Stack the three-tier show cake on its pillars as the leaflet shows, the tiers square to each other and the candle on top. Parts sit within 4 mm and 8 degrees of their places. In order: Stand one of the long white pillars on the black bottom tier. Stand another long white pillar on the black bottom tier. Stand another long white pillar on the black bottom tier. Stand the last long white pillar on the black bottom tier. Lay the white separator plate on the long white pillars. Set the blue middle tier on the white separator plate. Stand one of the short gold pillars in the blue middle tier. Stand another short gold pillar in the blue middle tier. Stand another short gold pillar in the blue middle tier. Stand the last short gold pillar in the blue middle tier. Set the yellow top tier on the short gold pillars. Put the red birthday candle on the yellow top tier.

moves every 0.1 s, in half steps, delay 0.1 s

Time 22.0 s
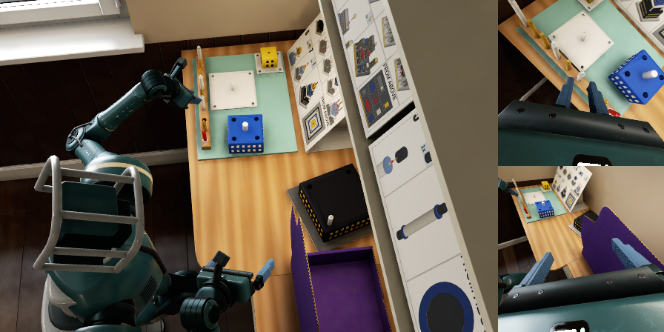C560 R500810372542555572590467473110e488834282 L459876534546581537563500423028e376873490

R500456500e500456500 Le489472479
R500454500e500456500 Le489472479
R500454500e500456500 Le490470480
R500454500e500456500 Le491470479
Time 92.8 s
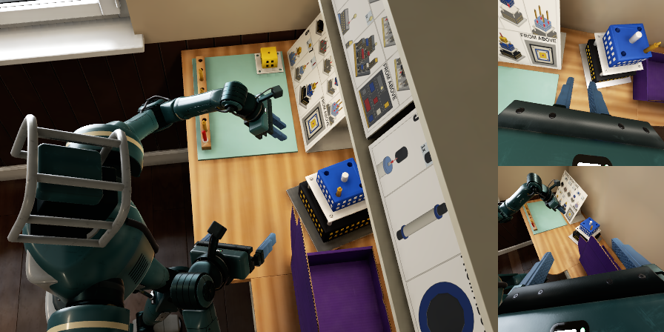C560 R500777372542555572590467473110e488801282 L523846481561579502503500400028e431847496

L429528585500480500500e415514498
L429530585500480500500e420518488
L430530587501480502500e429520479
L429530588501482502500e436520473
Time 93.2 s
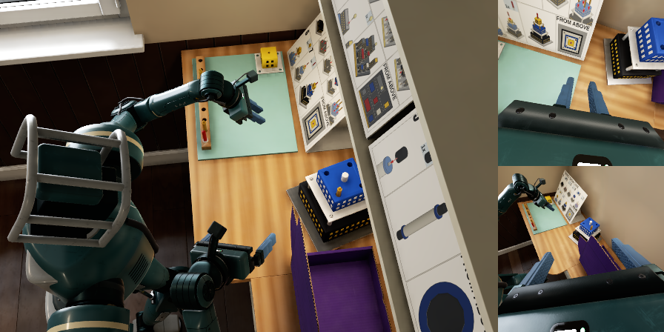C560 R500777372542555572590467473110e488801282 L508851499560579510517500401028e412850496

L428530586500482500500
L429530585500480500500
L429530585501480502500
L429530585500480503500
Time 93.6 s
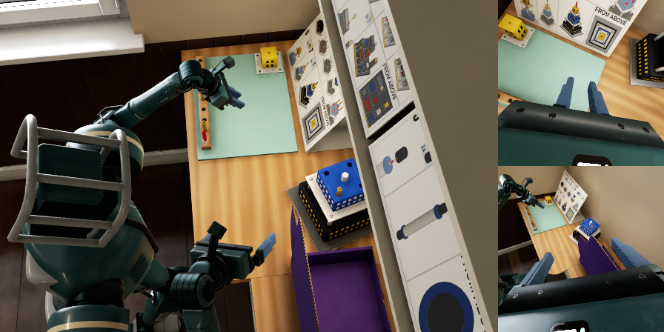C560 R500777372542555572590467473110e488801282 L493857517559579518530500405028e399853490

L429530585498480501500
L429528585500482500500
L428528583500482500500
L429528585502480499500
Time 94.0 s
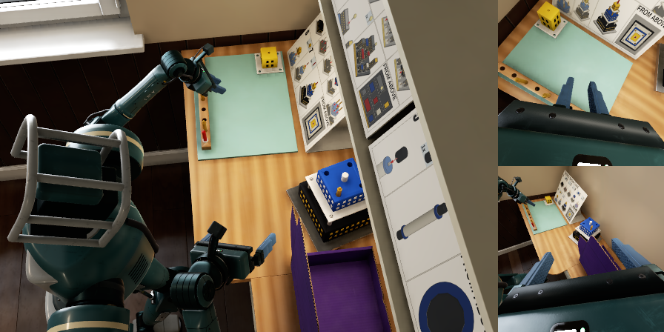C560 R500777372542555572590467473110e488801282 L478863536555579526543499410028e391855486

L429530585501480502500
L432532582501482502500e494500495
L440538579502482499500
L448544570500482500500
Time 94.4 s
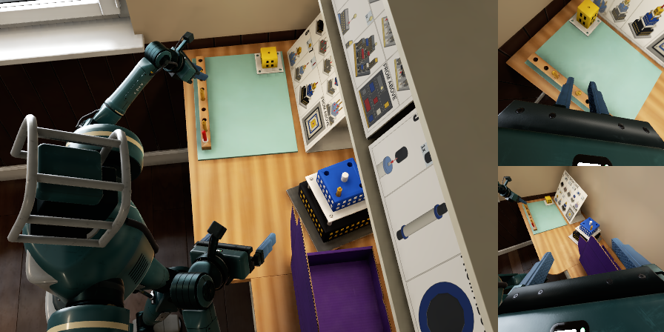C560 R500777372542555572590467473110e488801282 L463869554551579533555499416028e388854484

L468540550501488502500
L486530528501492502500
L497518510
L500506503
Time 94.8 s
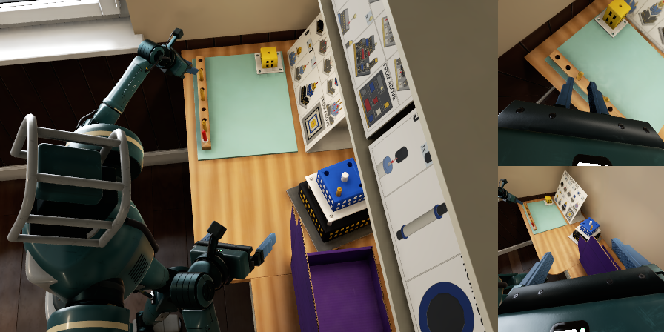C560 R500777372542555572590467473110e488801282 L455877565548579538563500422028e389854484

hold
hold
L507506502
L514516505
L521530511
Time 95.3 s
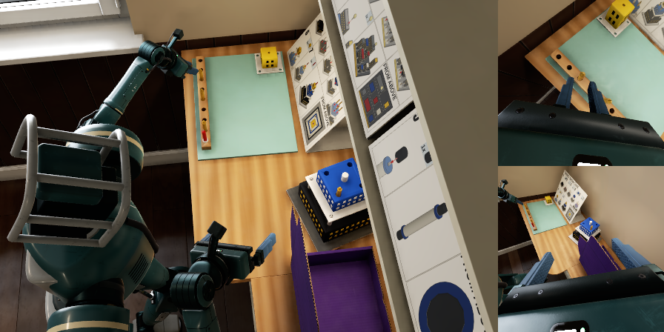C560 R500777372542555572590467473110e488801282 L455878566547579538563500423028e389855484

L523538517
L523538517
L518532514
L513524510
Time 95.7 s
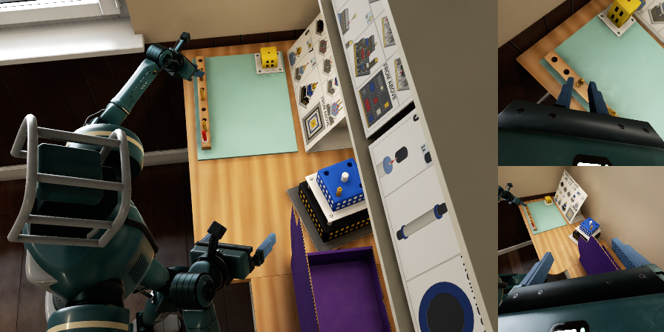C560 R500777372542555572590467473110e488801282 L460886569547579538563500422028e393855486

L510518507502500499481
L506510505
L501502502500500500500
L500498500
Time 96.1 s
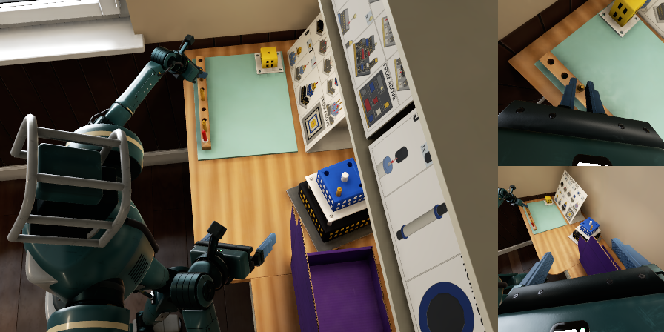C560 R500777372542555572590467473110e488801282 L462890571548579539563500423014e396855487

hold
hold
L500484500500500500496
L500466500e501496504
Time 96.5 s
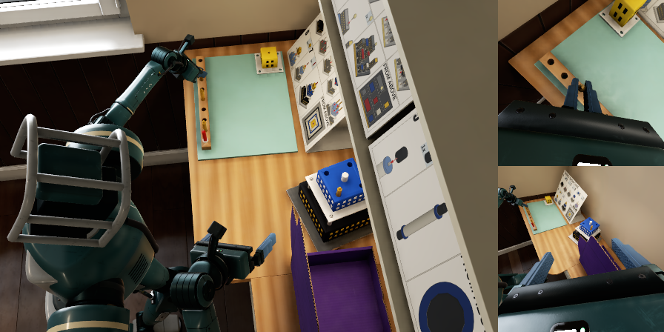C560 R500777372542555572590467473110e488801282 L462889571548579539563500423012e396855487

L502436499500504500500e500488513
L506414495500508500500
L517402487500512500500
L532404476499516498500
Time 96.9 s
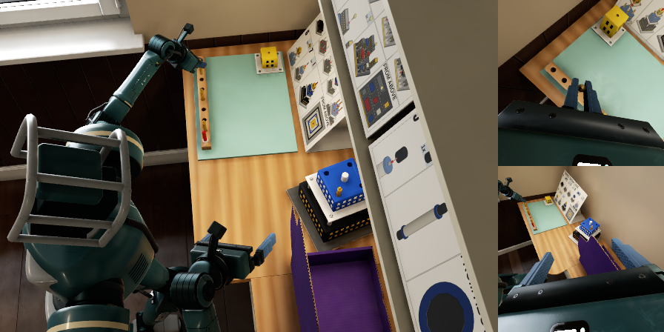C560 R500777372542555572590467473110e488801282 L463874570549579537560500420011e395852489

L551416461499518498500
L567434449500516500500
L578454440500516500500
L584472432500516500500
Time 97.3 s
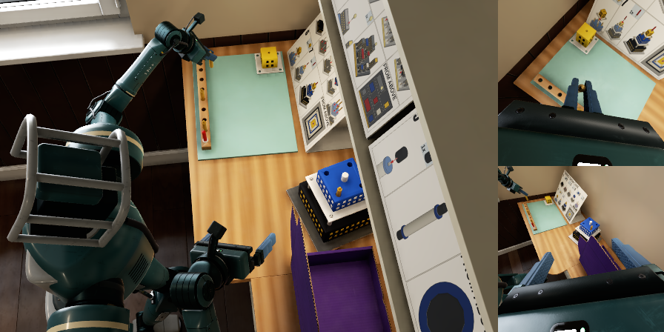C560 R500777372542555572590467473110e488801282 L475858561553579531550500413011e397847495

L586480428500518500500e534494514
L583482428500518500500e535494513
L582480427499516498500
L581482425499516498500
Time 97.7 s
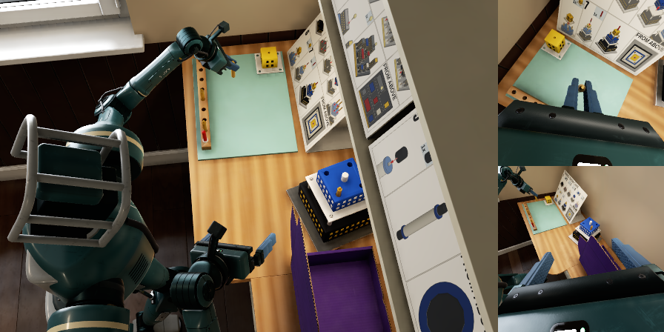C560 R500777372542556572590467473110e488801282 L493854545556579524539500408011e403845498

L580482423499518498500
L579480422500518500500
L577480420500516500500
L576480419499516498500e551482511
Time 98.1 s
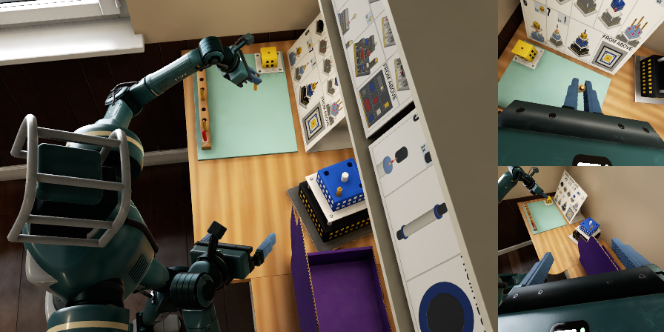C560 R500777372542556572590467473110e488801282 L510850529558579517527500404011e411841502

L574482415499518498500e558488506
L574480415499518498500e562488502
L571480415499518498500e566492494
L570480413499518498500e572498485
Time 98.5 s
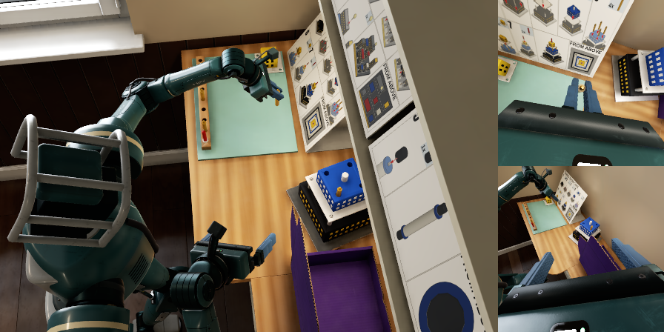C560 R500777372542556572590467473110e488801282 L525846511560579509515500401011e424837504

L568482412499516498500e579504477
L570482411500516500500e581504471
L569482409500516500500e582502465
L567480410499518498500e579500459
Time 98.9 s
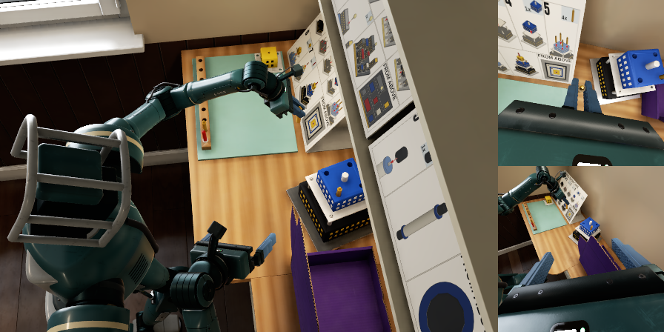C560 R500777372542556572590467473110e488801282 L540842492561579502503500400011e440837500

L566482412500518497500
L567482410502516499500
L566482412500516500500
L566480412500516500500
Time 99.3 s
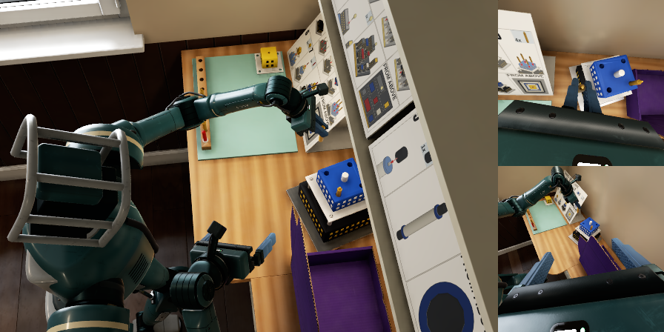C560 R500777372542556572590467473110e488801282 L554838473561579495491500400011e457836491

L564482416499516498500
L557484423499516498500
L542488443500512500500
L528492464500506500500
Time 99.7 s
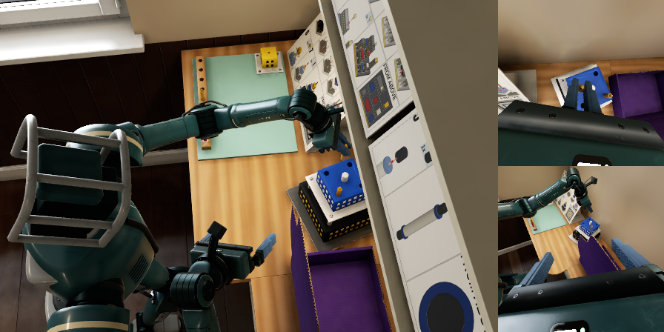C560 R500777372542555572590467473110e488801282 L567835456560579487479500402011e471831480

L512496483
hold
hold
hold
L508502491
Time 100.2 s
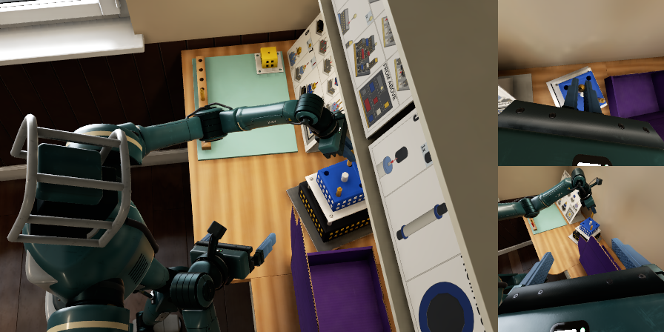C560 R500777372542555572590467473110e488801282 L570834452560579486478500402011e475829476

L520504480
L533510464e524496462
L541518455
L535532460
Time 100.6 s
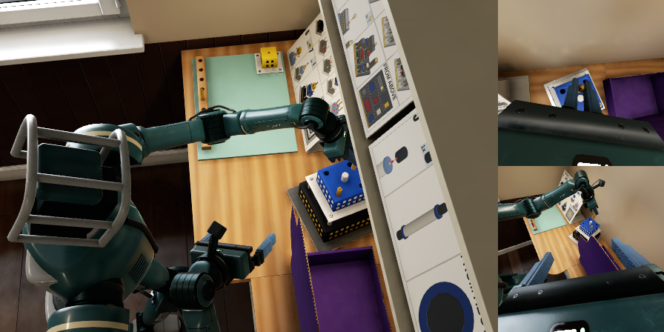C560 R500777372542555572590467473110e488801282 L574835449559579486478499402011e478828472

L522540476502500499500
L510538490
L503530498
L500526500
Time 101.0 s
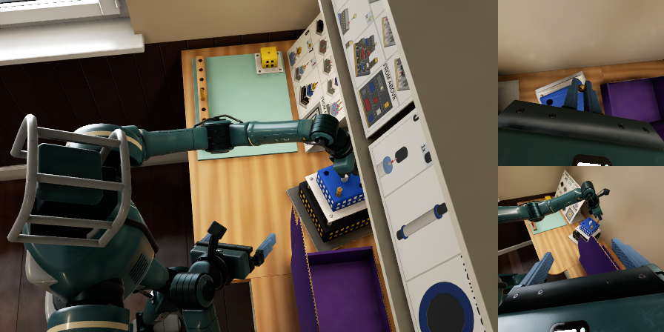C560 R500777372542555572590467473110e488801282 L579842443560579486478500402011e480829467

L500528500
L500532500
L498538501
L498530501
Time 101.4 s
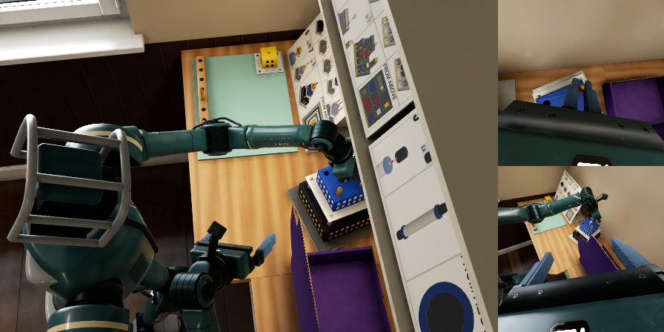C560 R500777372542555572590467473110e488801282 L579849442560579486478500402011e479832467

L500522500
hold
hold
hold
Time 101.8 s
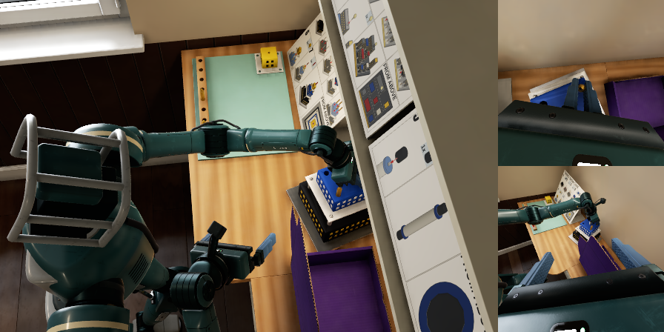C560 R500777372542555572590467473110e488801282 L579854443560579486478500402011e477834467

hold
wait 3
L500498500500500500517
hold
L500500500
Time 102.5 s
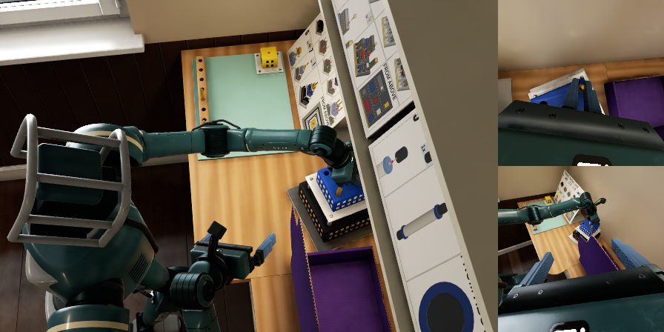C560 R500777372542555572590467473110e488801282 L579853443560579486478500402016e477834467

hold
hold
hold
L498492501
L494478502
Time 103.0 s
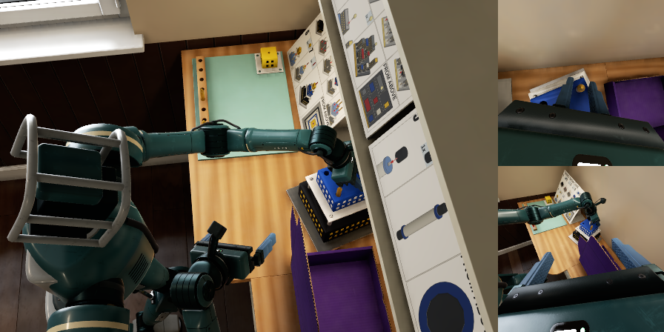C560 R500777372542555572590467473110e488801282 L579853443560579486478500402028e477834467

L485454507500498500500
L474428512500494500500
L457424526500490500500e494490525
L437442546498484501500
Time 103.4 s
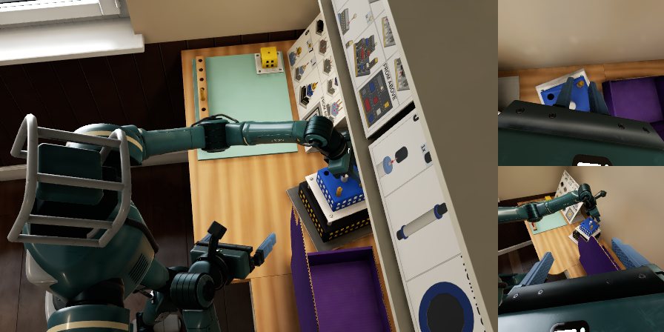C560 R500777372542555572590467473110e488801282 L575842444560579488481500402028e477832469

L422474563500482503500
L417500572500482503500
L415518573500482503500
L415528573498482501500
